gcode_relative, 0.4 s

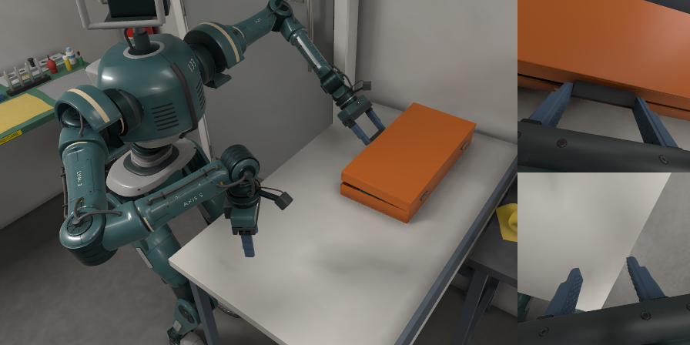R 448 -157 165, 0 0 -100, 51 -86 0, 60. L 450 462 79, 75 -5 -66, -6 -100 0, 80. Base. Camera 912 -644 879, -51 59 -62, 80 60 -9

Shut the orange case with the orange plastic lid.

T1 G91 G1 X-0.3 Y0.1 Z-0.1
T2 G91 G1 X0.4 Y0.1 Z-4.8 A0.0 B0.0 C0.0 S75.9
